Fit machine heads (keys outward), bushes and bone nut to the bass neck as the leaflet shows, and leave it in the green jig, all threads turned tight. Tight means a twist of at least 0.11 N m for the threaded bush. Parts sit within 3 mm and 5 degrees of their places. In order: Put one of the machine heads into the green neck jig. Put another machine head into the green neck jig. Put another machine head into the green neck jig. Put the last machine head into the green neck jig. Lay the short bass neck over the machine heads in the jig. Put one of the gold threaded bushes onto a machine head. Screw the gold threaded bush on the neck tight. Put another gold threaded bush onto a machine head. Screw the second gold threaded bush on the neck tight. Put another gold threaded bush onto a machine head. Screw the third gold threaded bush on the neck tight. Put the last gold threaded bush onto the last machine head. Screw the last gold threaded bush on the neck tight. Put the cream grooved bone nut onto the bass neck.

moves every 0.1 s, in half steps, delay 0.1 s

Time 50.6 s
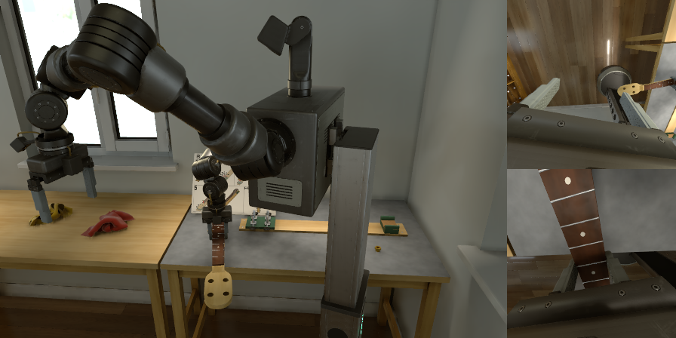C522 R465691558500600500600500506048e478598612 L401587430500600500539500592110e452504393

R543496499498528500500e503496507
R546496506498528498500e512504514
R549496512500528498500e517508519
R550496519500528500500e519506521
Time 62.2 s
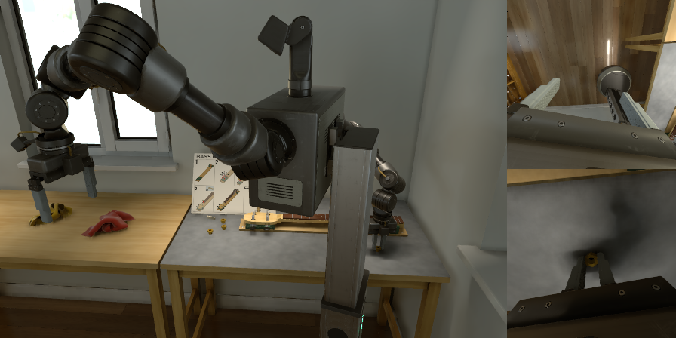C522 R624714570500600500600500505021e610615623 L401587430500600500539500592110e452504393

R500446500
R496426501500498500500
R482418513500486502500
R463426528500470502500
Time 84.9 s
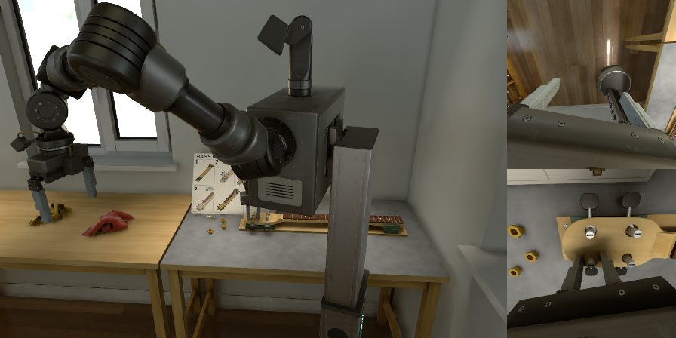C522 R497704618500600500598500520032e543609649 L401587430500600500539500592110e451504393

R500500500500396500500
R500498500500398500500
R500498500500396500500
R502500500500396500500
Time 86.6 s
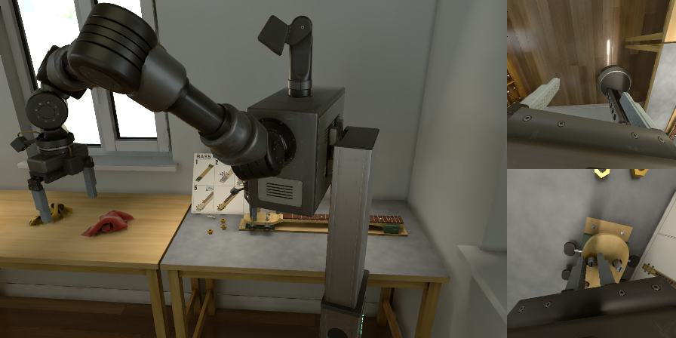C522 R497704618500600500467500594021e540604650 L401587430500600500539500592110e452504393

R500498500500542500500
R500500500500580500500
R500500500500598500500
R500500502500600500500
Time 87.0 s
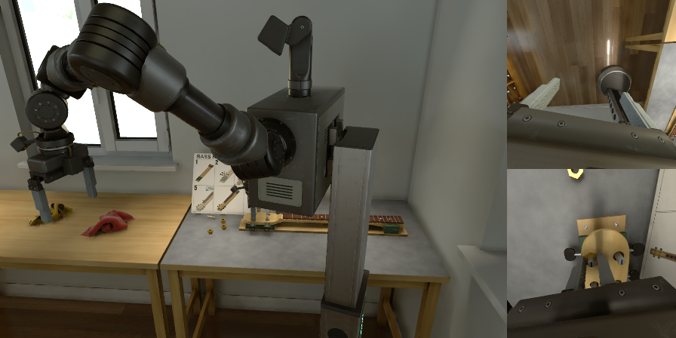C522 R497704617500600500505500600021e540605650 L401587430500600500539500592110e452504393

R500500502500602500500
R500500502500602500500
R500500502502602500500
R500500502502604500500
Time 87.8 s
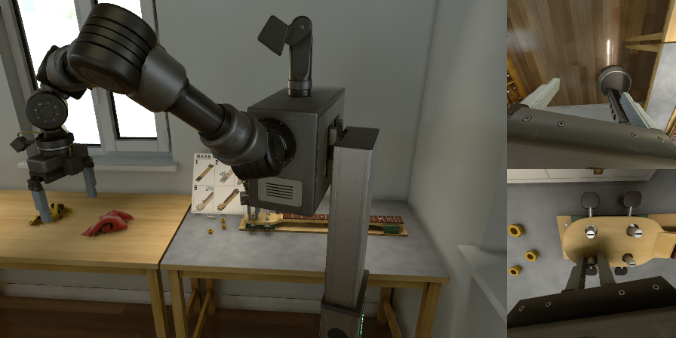C522 R497704617500600499600500503021e543609649 L401587430500600500539500592110e452504393

R502500502500602500500
R502500502500602500500
R502500502500602500500
R502500502500602500500
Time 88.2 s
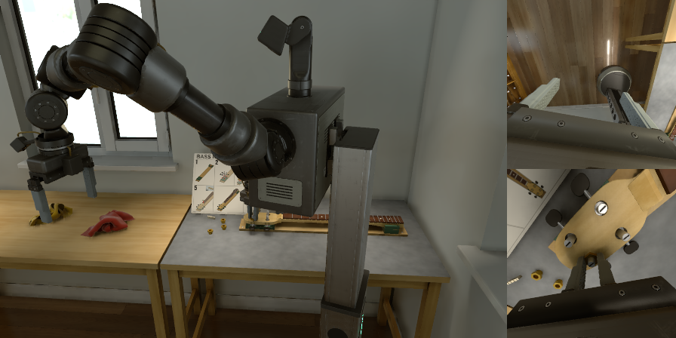C522 R497704617500600500569500427021e546612647 L401587430500600500539500592110e452504393

R502500502500602498500
R502500502500600500500
R502500500500588500500e502504498
R502500500500574500500
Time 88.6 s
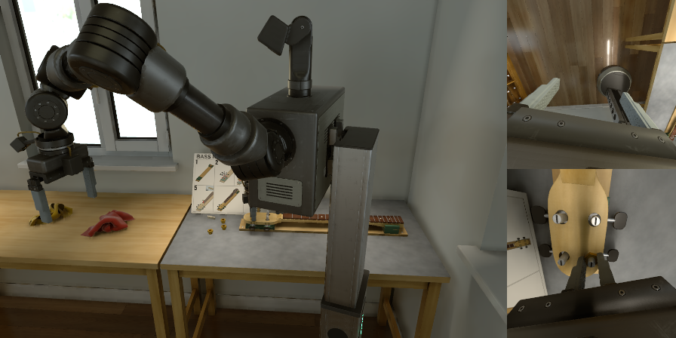C522 R497704617499600500512500401021e547614646 L401587430500600500539500592110e452504393

R502500500500558500500
R502500500500544500500
R502500500500526500500
hold
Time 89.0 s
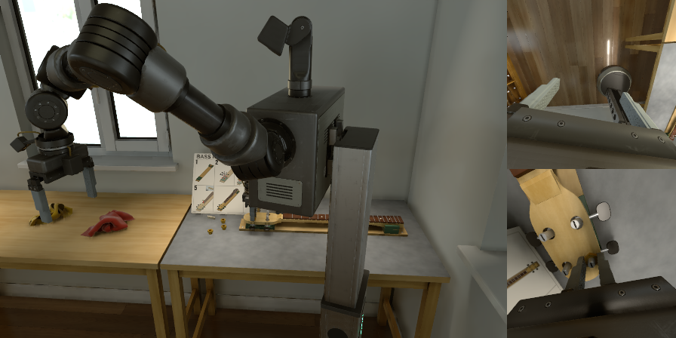C522 R497704617500600500477500403022e547614646 L401587430500600500539500592110e452504393

hold
R500500502500504500512
hold
hold
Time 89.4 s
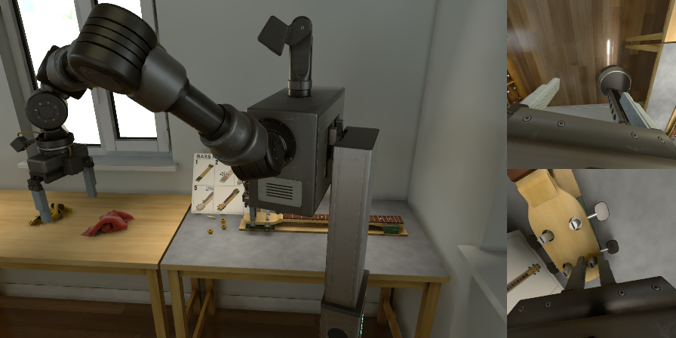C522 R497704618500600500474500403034e547614646 L401587430500600500539500592110e452504393

hold
R500498498
R500488498
R498472500e490478510
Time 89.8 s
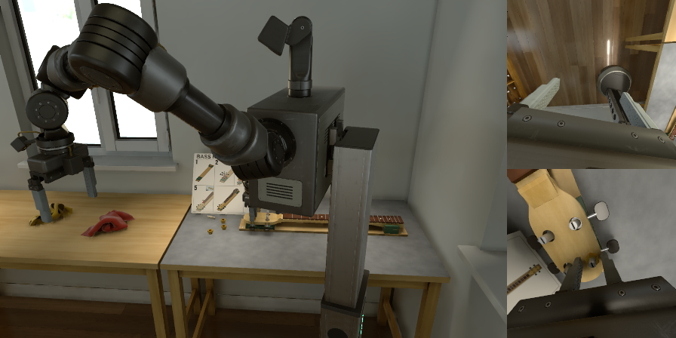C522 R497704618500600500473500404034e547614646 L401587430500600500539500592110e452504393

R484452497500488500500e470460519
R468444495500472498500e450454520
R445460490500452498500e429458512
R427482485498436498503e409464498
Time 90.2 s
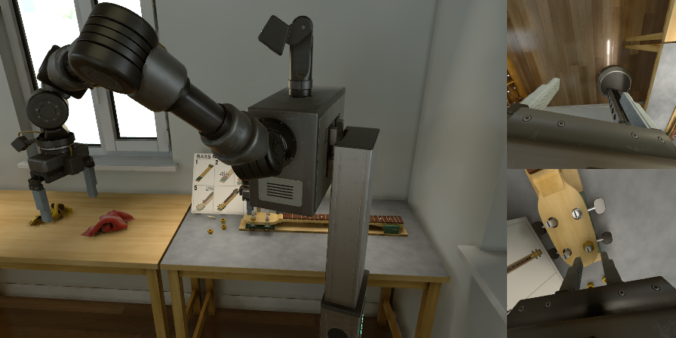C522 R491694617500600500492500400034e538606649 L402587430500600500539500592110e452504393

R416496483500426500500e400466489
R411498485500422500500e408476482
R411498485500422500500e413488473
R413498485500422500500
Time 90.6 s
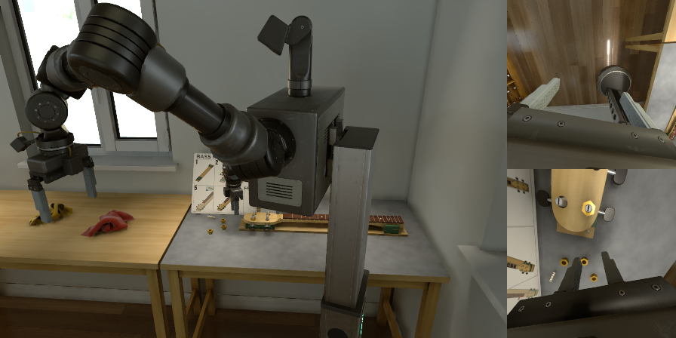C522 R475694614500600500540500408037e522601647 L401587430500600500539500592110e452504393

R413498485500422500500
R414502483500424500500
R420512484502430502500
R433528488502440502500
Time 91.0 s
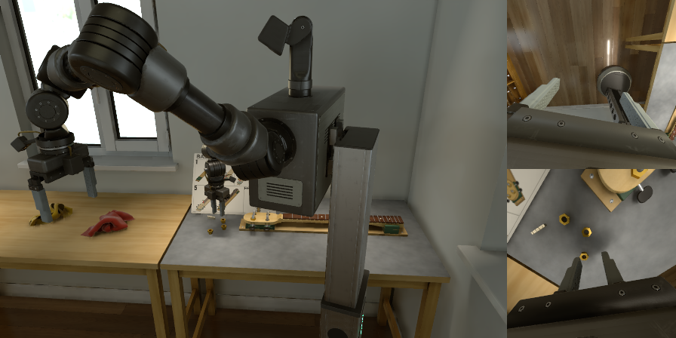C522 R457694610500600499582499443037e506600640 L402587430500600500539500592110e452504393

R459550493500462500500
R482564497500482500500
R498558500
R502540502
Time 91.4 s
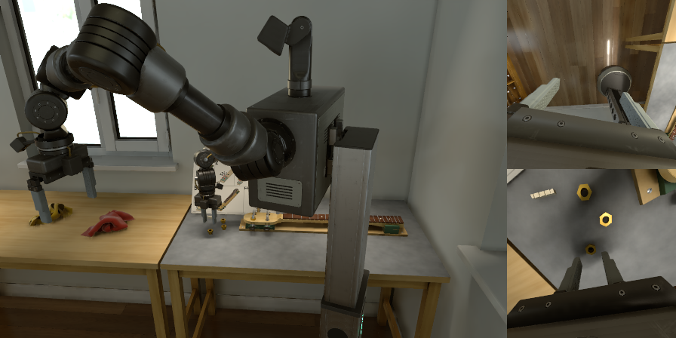C522 R449705609501600500594499465037e497603631 L401587430500600500539500592110e452504393

R502522502
hold
hold
hold
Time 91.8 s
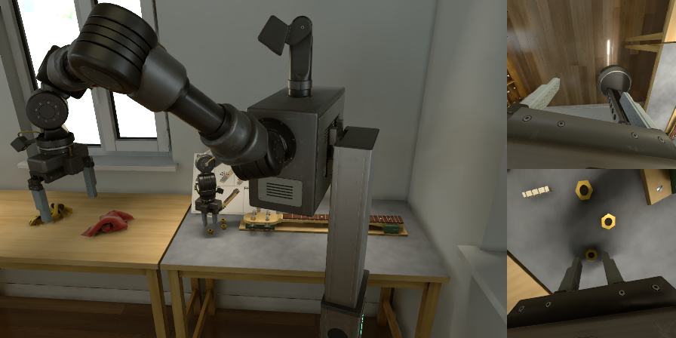C522 R449709609500600500593500464037e496607629 L401587430500600500539500592110e452504393

R500510498
R500522498
R500528498500498500500
R500526500
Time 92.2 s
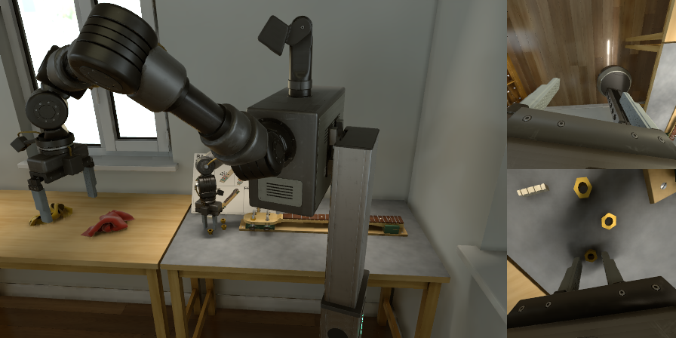C522 R449712609500600500593500464037e496608628 L402587430500600500539500592110e452504393

R500516500
hold
hold
R500500500500500500463
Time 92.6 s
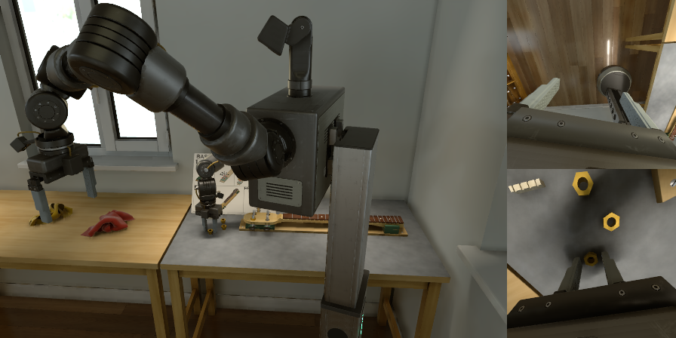C522 R449714609500600500594500465037e496610626 L401587430500600500539500592110e452504393

R500500502
hold
hold
hold
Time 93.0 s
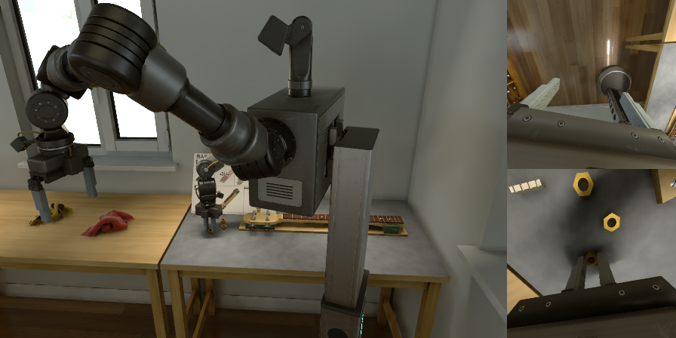C522 R449714609500600500594500465021e496610626 L401587430500600500539500592110e452504393

hold
R500486500
R500470498
R500444500e503464527
R504422501500498500500e506450536
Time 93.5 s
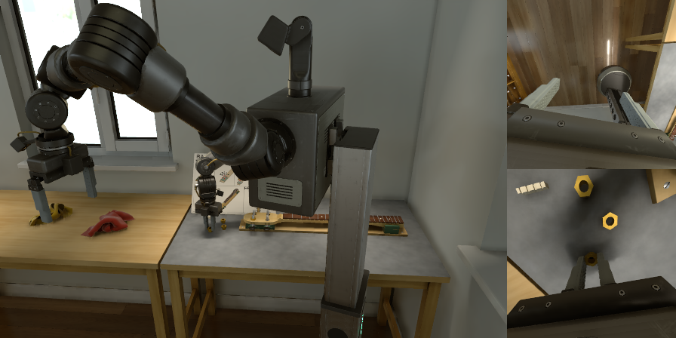C522 R449710609500600500594500465021e496608627 L401587430500600500539500592110e452504393

R515416505500480500500
R529422509500458500500
R545450512500440498500
R552476515500428498500
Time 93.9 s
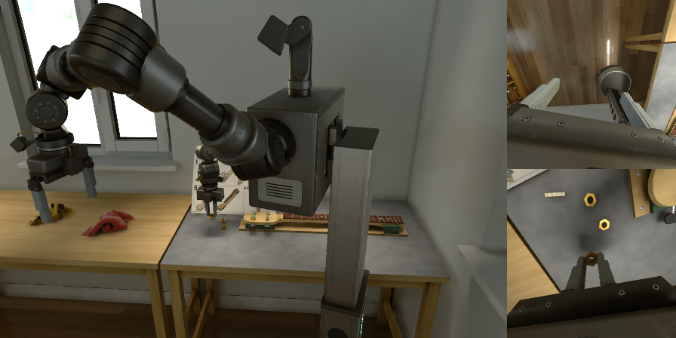C522 R453694610499600500599501485021e499598636 L401587430500600500539500592110e452504393

R556492516500422498500
R556496516500420500500
R554496515498422500500
R554494515500422500500
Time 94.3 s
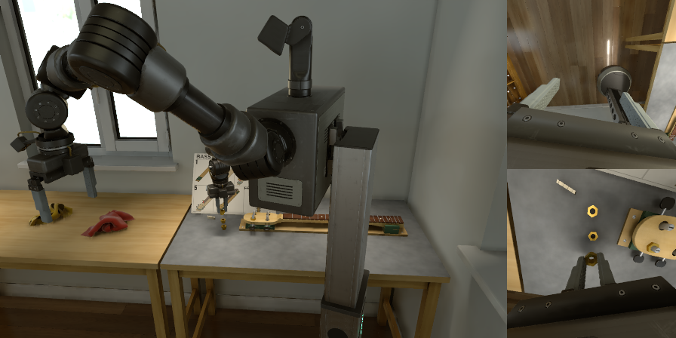C522 R466692614500600500588500547021e509592645 L401587430500600500539500592110e452504393

R554494515500422500500e536476527
R554494515500422500500
R554494515500422500500
R556494516500420500500
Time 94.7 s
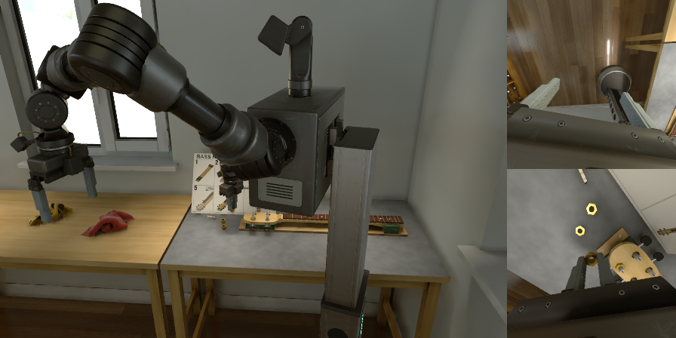C522 R477690617500600500549500587021e517588650 L401587430500600500539500592110e452504393

R556494516500420500500
R554494515500420498500
R554494515500422498500
R554494515500422500500e544480518
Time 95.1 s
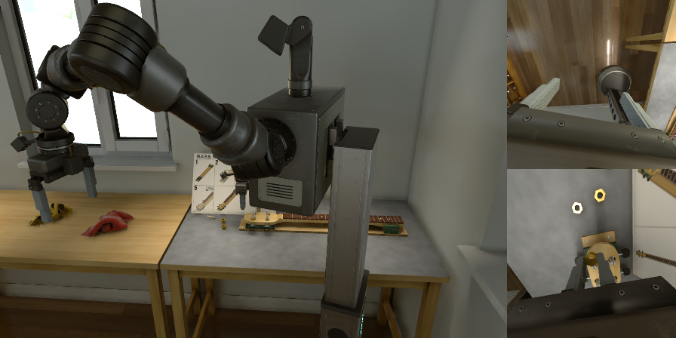C522 R487689620500600500500500600021e524586653 L402587430500600500539500592110e452504393

R554496515500422500500
R554494515498420500500
R554494515498422500500
R554494513500422500500
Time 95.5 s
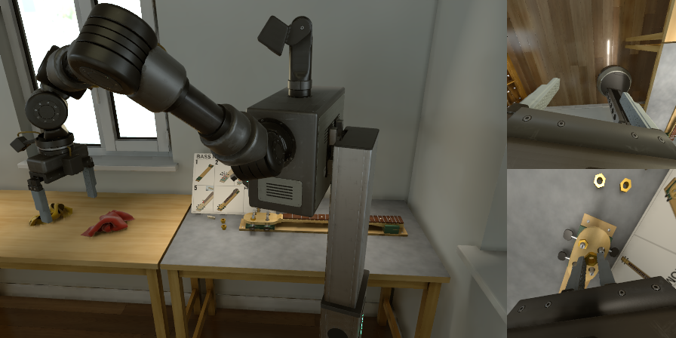C522 R499688623500600500446500584021e534582657 L401587430500600500539500592110e452504393

R556496514500420500500
R554496515500422500500
R547498512500432500500e544486506
R539502511500444500500
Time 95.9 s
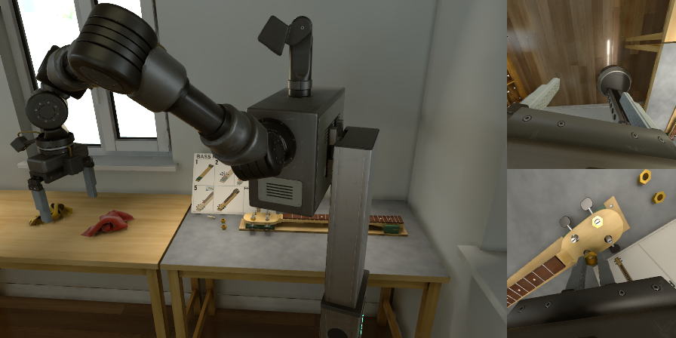C522 R510687626500600500409500542021e546580659 L401587430500600500539500592110e452504393

R523514508500464500500
R513522504500482500500
R504516501
R500506500500498500500
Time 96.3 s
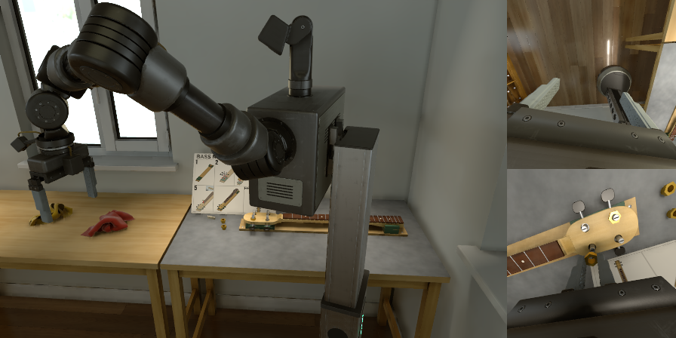C522 R515690628500600500402500520021e550580659 L402587430500600500539500592110e451504393

hold
hold
R500508500
R498520502
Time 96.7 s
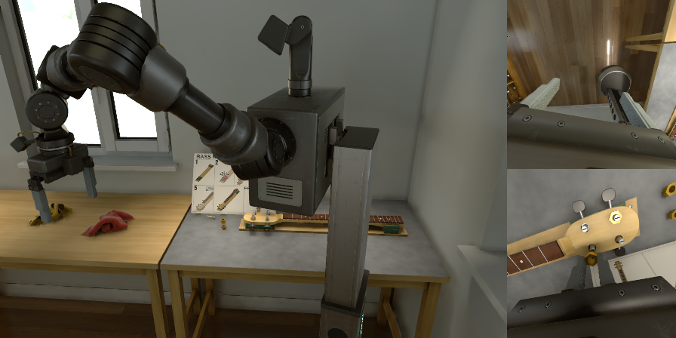C522 R515691628500600500402500519021e550580659 L401587430500600500539500592110e451504393

R498530502
R496534501
R498530500
R500524500
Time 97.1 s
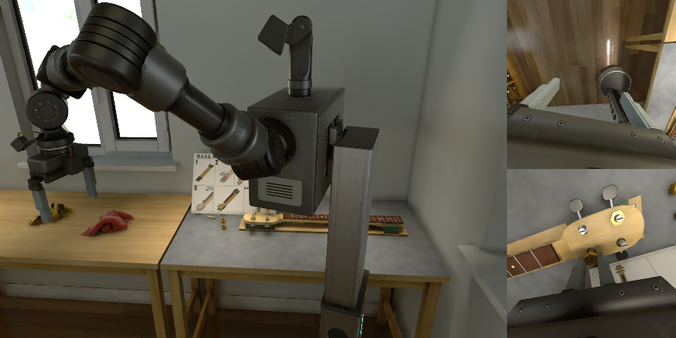C522 R514698628500600500402500519021e547584658 L401587430500600500539500592110e451504393

R502520500
R502520500
R502518500
R500514500
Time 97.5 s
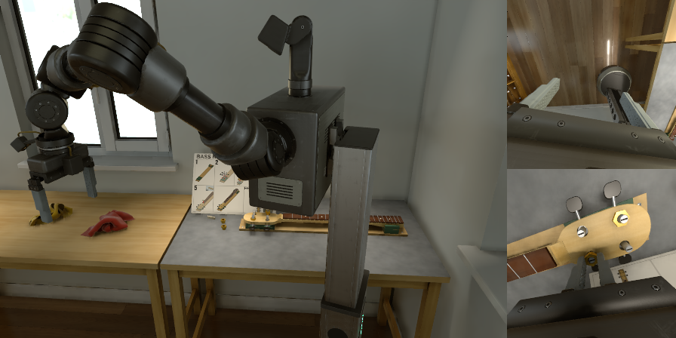C522 R514702628500600500402500519021e546586657 L402587430500600500539500592110e451504393

hold
hold
hold
R500502500
R500506500500506500500
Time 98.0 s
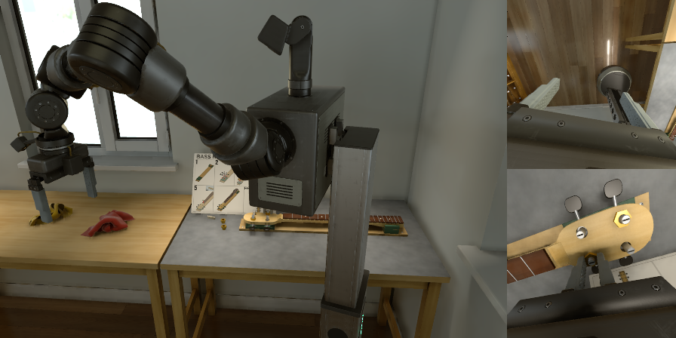C522 R514703628500600500402500519021e546587657 L401587430500600500539500592110e451504393

R500506500500542500500
R500502500500582500500e502502500
R500502500500604500500
R500502500500606500500
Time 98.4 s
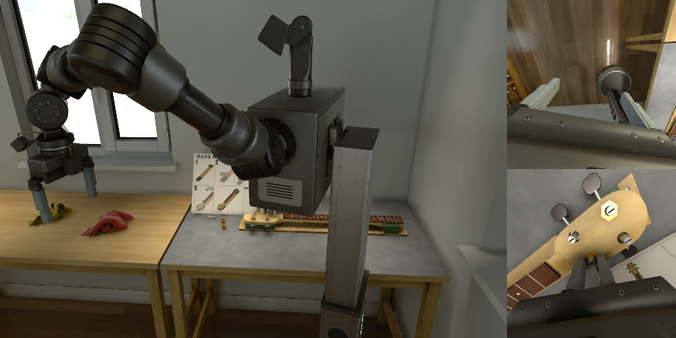C522 R514704628500600500417500555021e546588657 L402587430500600500539500592110e451504393

R500502500500608500500
R500502500500608500500
R500502500500608500500
R500502502500608500500
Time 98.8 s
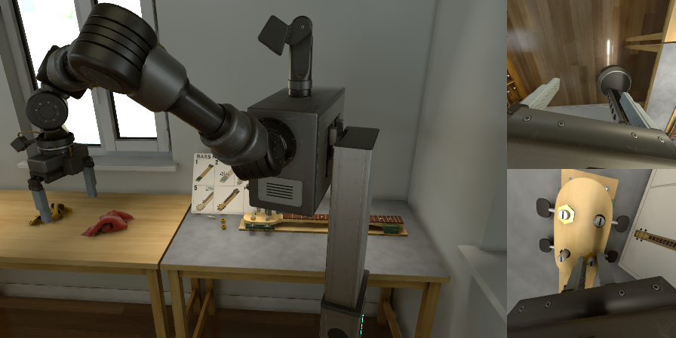C522 R514704628500600500480500598021e548590657 L402587430500600500539500592110e452504393

R500502502500606500500e504504499
R500502502500608500500
R500502502500608500500
R500502502500606500500
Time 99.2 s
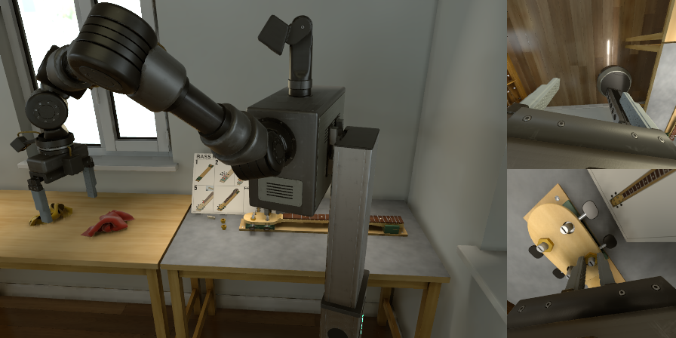C522 R514704628500600500562500578021e550591656 L401587429500600500539500592110e451504393

R500502502500606500500
R500502502500606500500e502506498
R500502502500606500500
R500502502500606500500
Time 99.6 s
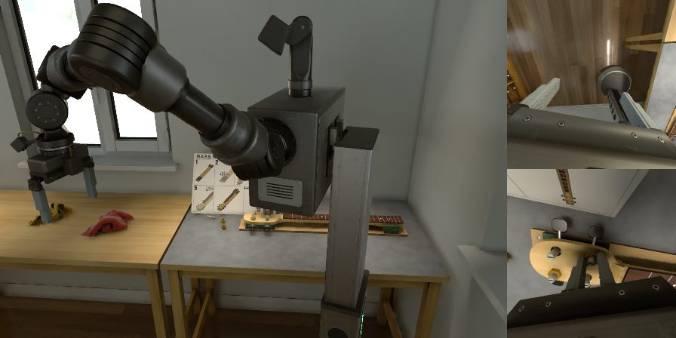C522 R514704628500600500599500513021e552592656 L402587430500600500539500592110e452504393

R502502502500608500500
R502502502500606500500e502504498
R502502502500606500500
R502502502500606500500
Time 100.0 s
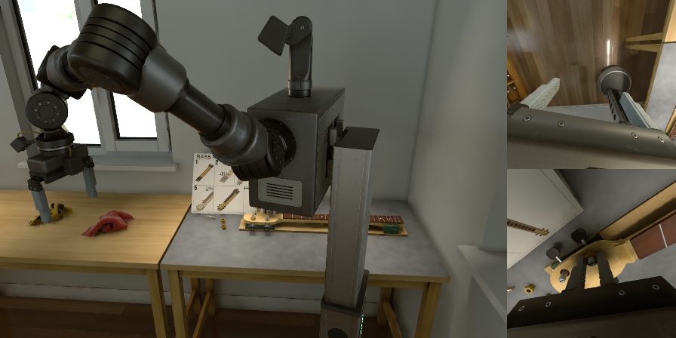C522 R514704628500600500585500447021e553593656 L401587430500600500539500592110e452504393

R502502502500606500500
R502502502500606500500
R502502502500606500500
R502502502500606500500e500502498
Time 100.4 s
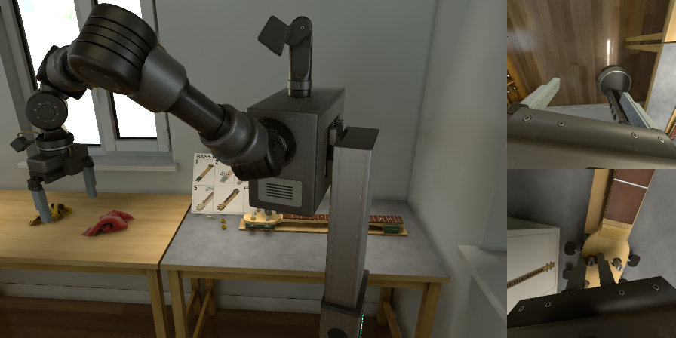C522 R514704628500600500514500401021e555595655 L401587430500600500539500592110e452504393

R502502500500606500500
R502502500500606500500
R502502500500606500500
R502502500500600500511
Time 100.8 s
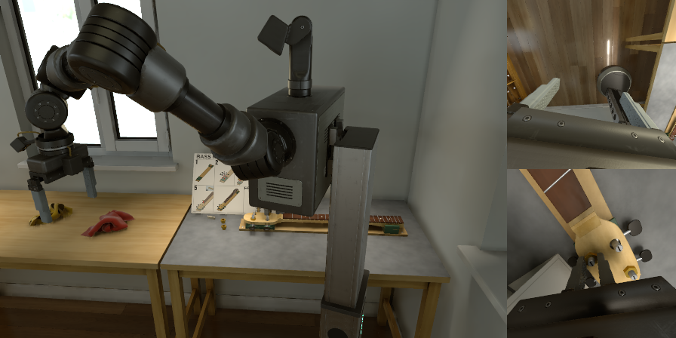C522 R514704628500600500441500419021e556596655 L401587430500600500539500592110e452504393

R502502500500564500500
R500502500500524500500
hold
R498500500500492500500
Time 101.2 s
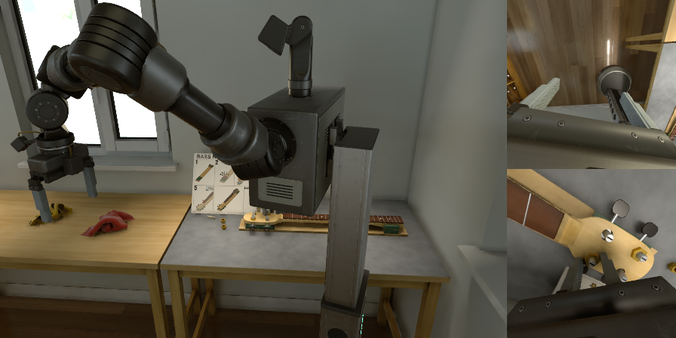C522 R514704628500600500420500439032e556597655 L402587430500600500539500592110e451504393

R500500500500456500500
R500500500500414500500e493492503
R500498500500394500500
R498498500500390500500
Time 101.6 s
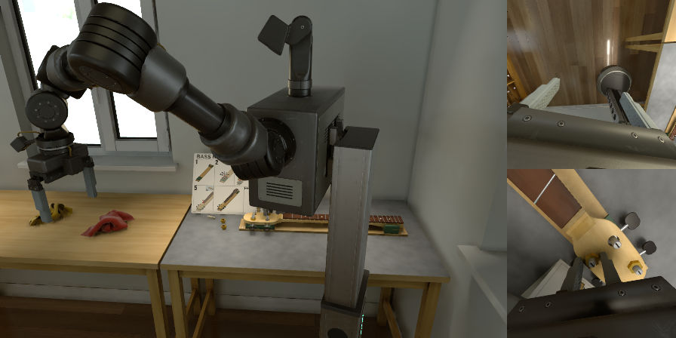C522 R514704628500600500452500412032e556596655 L401587430500600500539500592110e452504393

R500500498500390500500
R500500500500388500500
R500500500500390500500e491490505
R500500500500390500500
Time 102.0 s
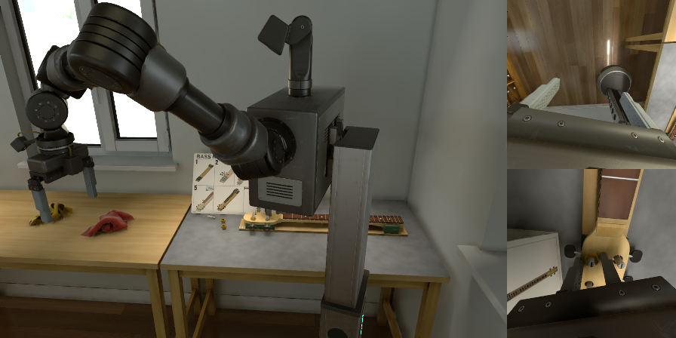C522 R514704628500600500530500405032e555595655 L401587430500600500539500592110e451504393

R500498500500390500500
R500498500500390500500
R502500500500390500500
R500500500500390500500e489492502
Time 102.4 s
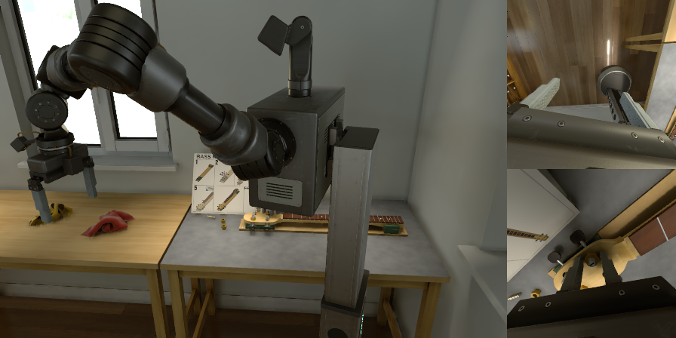C522 R514704628500600500589500455032e553594656 L401587430500600500539500592110e452504393

R500500500502390500500
R500500500502392500500
R500500500500388500500
R500500500500388500500
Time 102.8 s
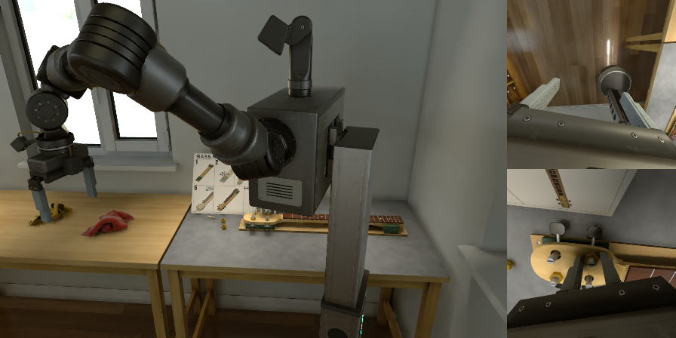C522 R514704628500600500594500533032e551592656 L401587430500600500539500592110e452504393

R500500500500390500500e491492503
R500498500500392500500
R500498500500390500500
R500500500500390500500e491492503
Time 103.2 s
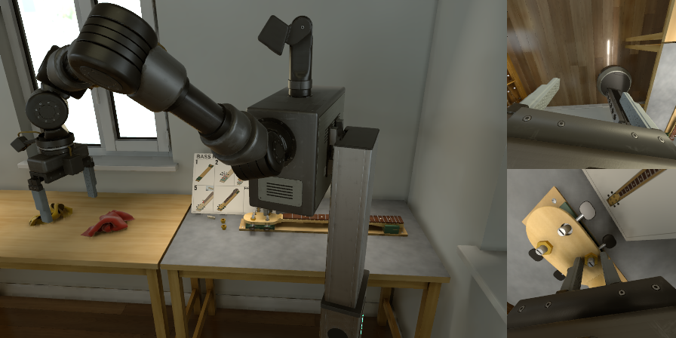C522 R514704628500600500541500591032e550591656 L402587430500600500539500592110e452504393

R500500500500390500500
R500500500500390500500
R500500500500390500500
R500500500500390500500e489490502
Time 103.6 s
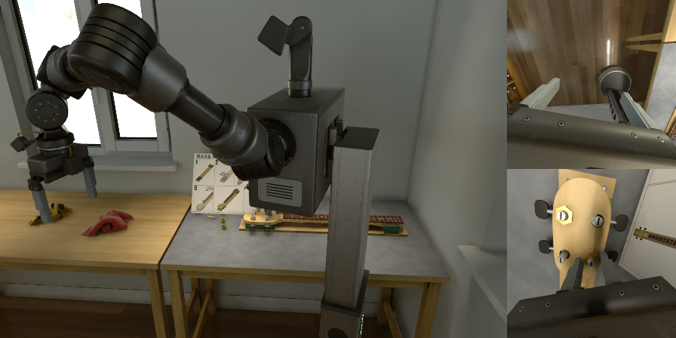C522 R514704628500600500454500589032e548590657 L401587430500600500539500592110e452504393

R500500500500390500500
R500500500500396500500
R500500500500434500500
hold
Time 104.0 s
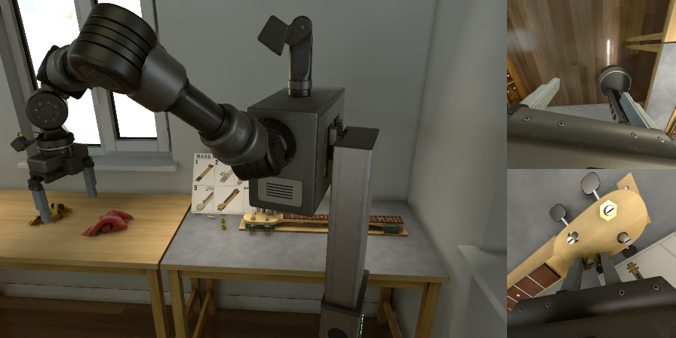C522 R514704628500600500409500542032e546588657 L401587430500600500539500592110e452504393

R502500500500496500500
R502500500500500500468
hold
hold
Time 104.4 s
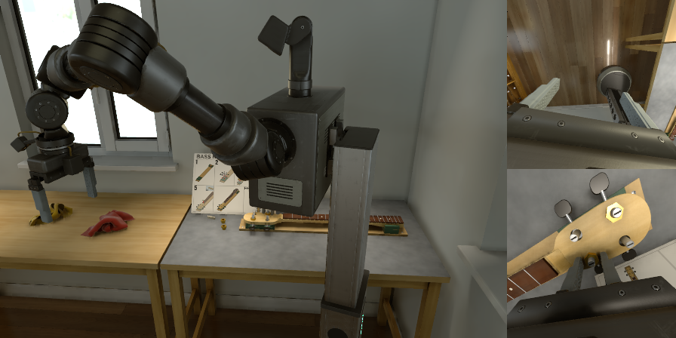C522 R514704628500600500408500538029e546588657 L402587430500600500539500592110e452504393

hold
hold
hold
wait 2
R500500500500544500500
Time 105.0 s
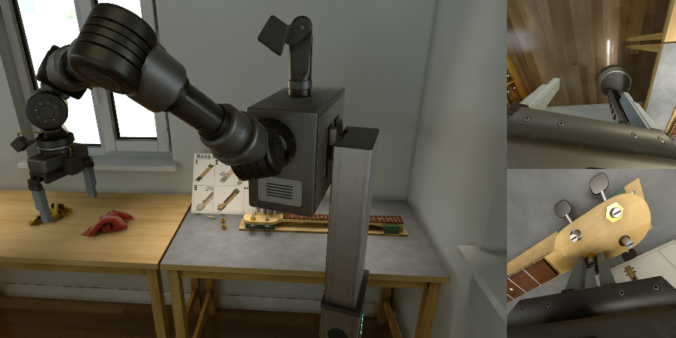C522 R514704628500600500408500539021e546588657 L401587430500600500539500592110e452504393

R500500500500590500500
R500500500500610500500e506504499
R500500500500610500500
R500500500500608500500
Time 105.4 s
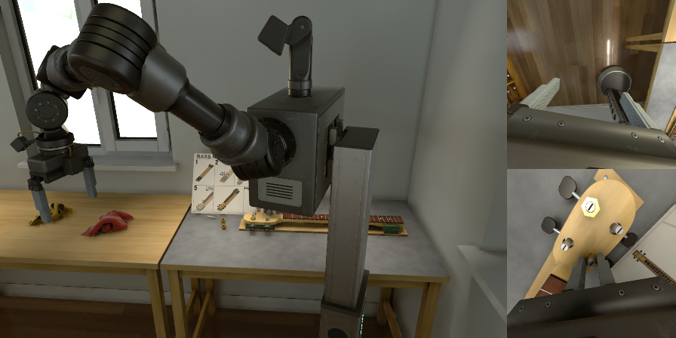C522 R514704628500600500447500585021e547589657 L402587430500600500539500592110e451504393

R500500500500608500500
R500500500500610500500e506506499
R500500500500610500500
R500500500500612500500
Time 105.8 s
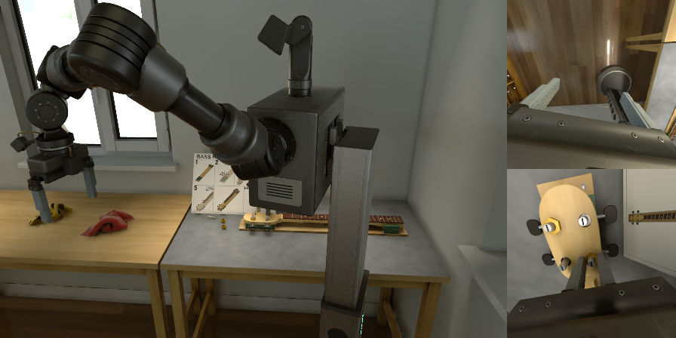C522 R514704628500600500524500597021e549591656 L401587430500600500539500592110e452504393

R500500502500610500500
R500500502500610500500e506504499
R500500502500610500500
R500500502502610500500
